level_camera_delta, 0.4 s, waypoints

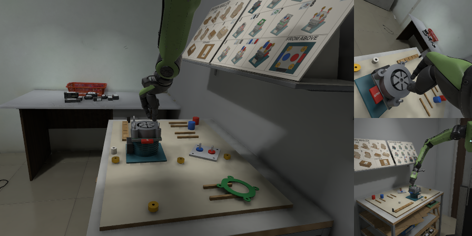R -73 226 721, 13 98 16, -65 -4 76, 6, tips 15 32 125, 15 62 125, 6 44 74, -10 40 66. Base. Camera 1193, 2 30 95, 100 -7 0

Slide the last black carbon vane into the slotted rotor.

R482487516495514495501t500500500i500500500m500500500r500500500 B500500500
